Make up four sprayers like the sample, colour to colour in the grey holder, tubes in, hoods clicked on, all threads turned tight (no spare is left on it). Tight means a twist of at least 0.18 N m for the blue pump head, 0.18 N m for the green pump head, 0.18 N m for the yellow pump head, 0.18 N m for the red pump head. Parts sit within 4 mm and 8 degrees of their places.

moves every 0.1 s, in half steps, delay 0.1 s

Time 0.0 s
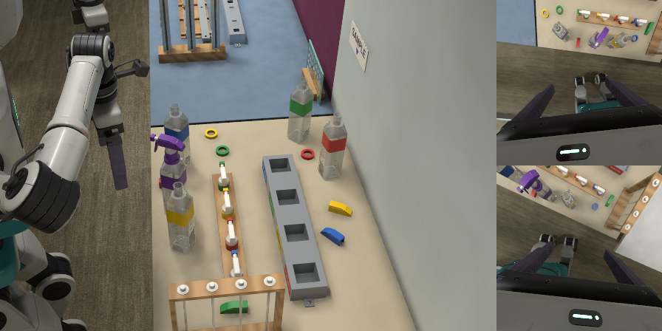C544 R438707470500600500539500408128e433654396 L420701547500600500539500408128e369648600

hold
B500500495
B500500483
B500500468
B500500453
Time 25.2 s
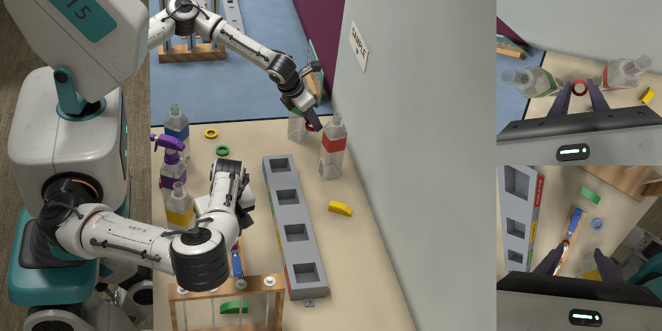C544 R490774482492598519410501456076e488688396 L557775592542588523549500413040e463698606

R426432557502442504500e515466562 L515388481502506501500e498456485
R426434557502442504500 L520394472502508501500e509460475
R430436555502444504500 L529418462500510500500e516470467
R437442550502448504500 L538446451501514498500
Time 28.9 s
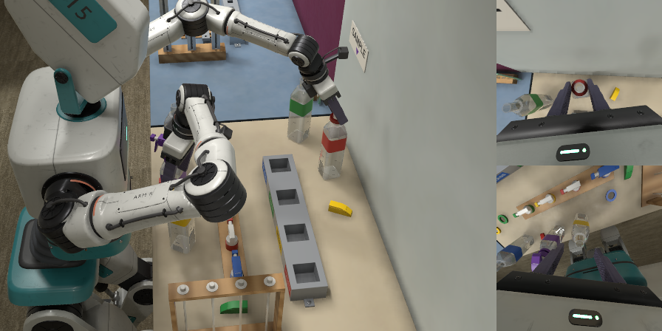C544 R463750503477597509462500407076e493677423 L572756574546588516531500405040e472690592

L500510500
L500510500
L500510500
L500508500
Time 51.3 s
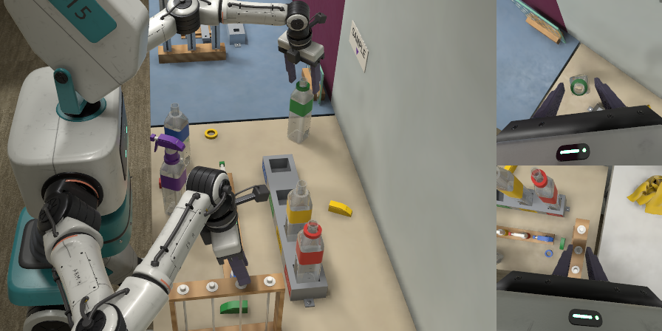C544 R506746432524597504513500401032e455695364 L550760616516597519577500436076e464696604

L502546504
L502562504
L502566501
L500560500
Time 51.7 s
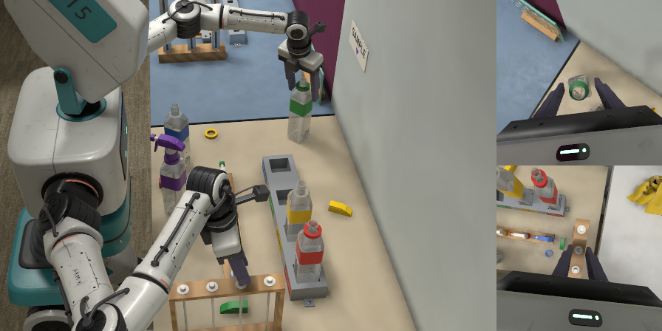C544 R506746432524597504513500401032e455695364 L550770617516597519577500436076e465700605

L500548500
L500536500
L500522500
hold
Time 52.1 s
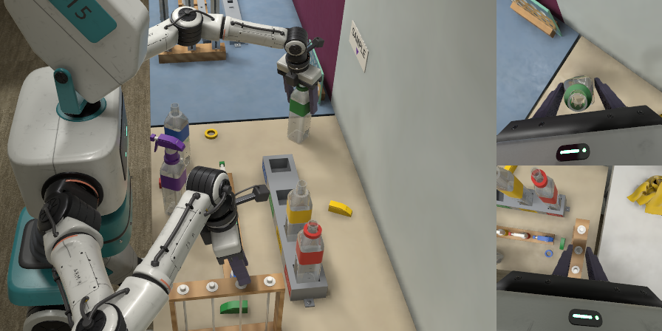C544 R506746432524597504513500401032e455695364 L550781617516597519577500436076e465705605

hold
L501498498500500500470
hold
L500500500
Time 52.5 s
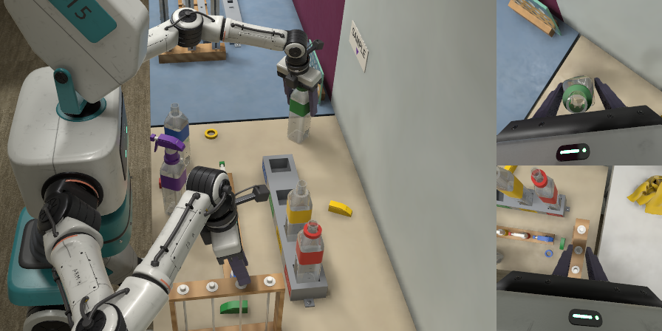C544 R506746432524597504513500401032e455695364 L550782617516597519577500436076e465706605

hold
hold
hold
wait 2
L499472497e497482501
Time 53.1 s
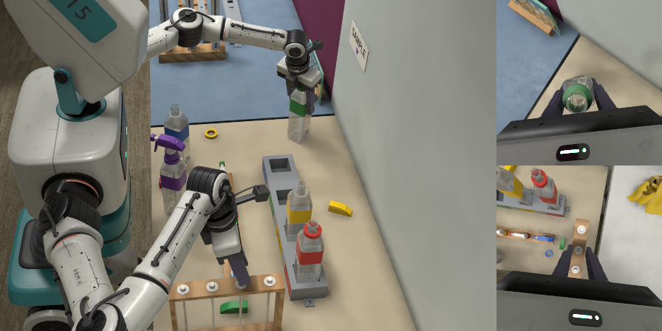C544 R506746432524597504513500401032e455695364 L550782617516597519577500436055e465706605

L498442492500502500500e493468503
L495422466500510500500e491456504
L489422434500518500500
L486438406500524500500
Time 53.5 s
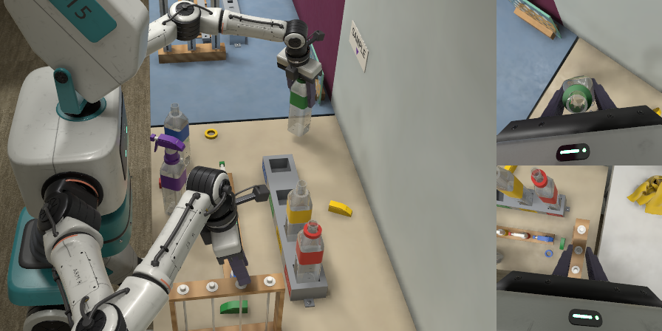C544 R506746432524597503513500401032e455695364 L550771613517597518574500433055e464700606

L483462388499530502500
L481480377499532502500
L480492374499532502500e509486486
L480498374499534502500e517484477
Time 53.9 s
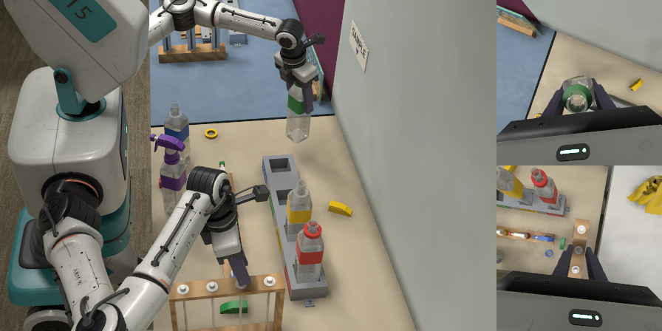C544 R506746432524597503513500401032e455695364 L546761589520597515558500419055e462694606

L481502372499534502500e520488472
L480504374500534500500e524494470
L482506375498534499500e527496465
L481510380497532501500e530502460
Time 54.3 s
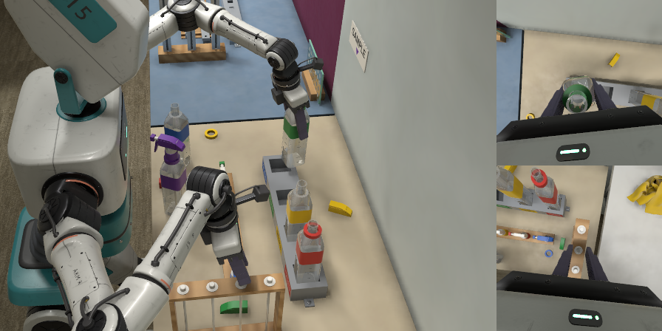C544 R506746432524597503513500401032e455695364 L542761561523597510535501407055e466691600

L482516389499528502500e529504457
L488526422499520502500e523510467
L493530455498512499500e513512482
L497520482498506499500
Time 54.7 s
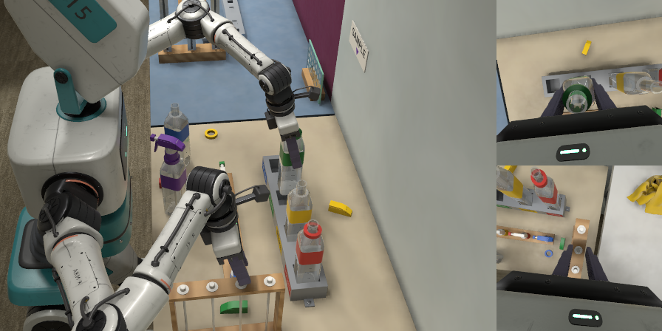C544 R506746432524597503513500401032e455695364 L538765538524597505515501401055e473692591

hold
hold
hold
L501508503
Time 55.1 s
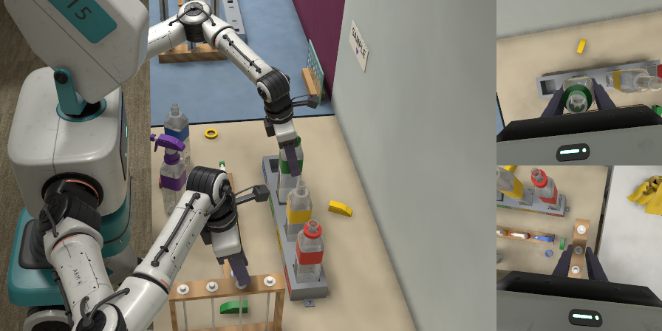C544 R506746432524597504513500401032e455695364 L538768536524597503513500401055e473693591

L501516503
L502520501
L500524500
L500536500
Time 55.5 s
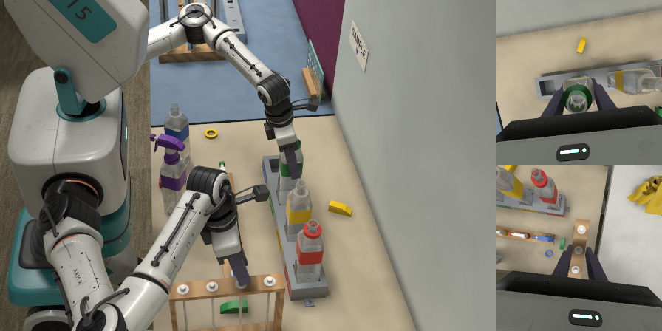C544 R506746432524597504513500401032e455695364 L538771536524597503513500401055e474695591

L500544500
L500536500
L500524500
hold
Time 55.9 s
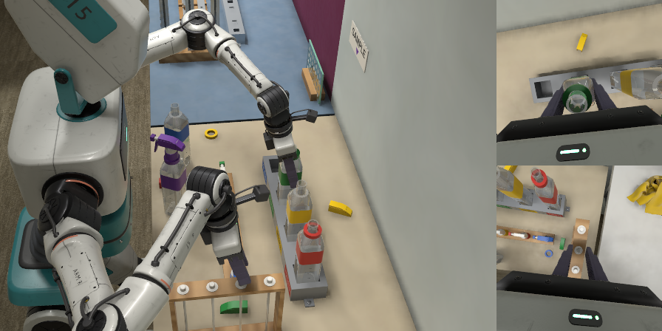C544 R506746432524597504513500401032e455695364 L538780536524597503513500401055e475699591

L500504500
hold
hold
L500500500
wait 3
R502518501 L500500500500500500517
R502534501
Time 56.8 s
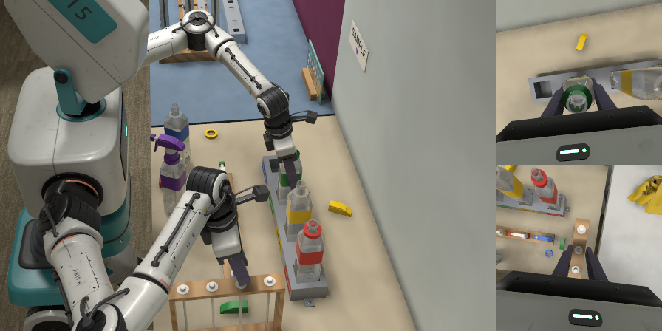C544 R506746432524597504513500401032e455695364 L538780536524597503513500401055e475700591

R500536500
R500528500
R500514500
hold
